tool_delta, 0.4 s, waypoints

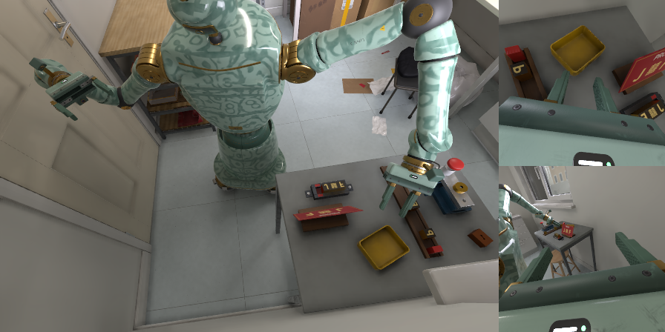R -496 433 487, 81 7 -59, -59 -6 -81, 110. L 346 659 223, -35 67 -65, -89 -3 45, 42. Base. Camera 732, -8 86 50, 100 9 0

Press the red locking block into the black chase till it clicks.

R500500500 L525400526542499464500 B500500500
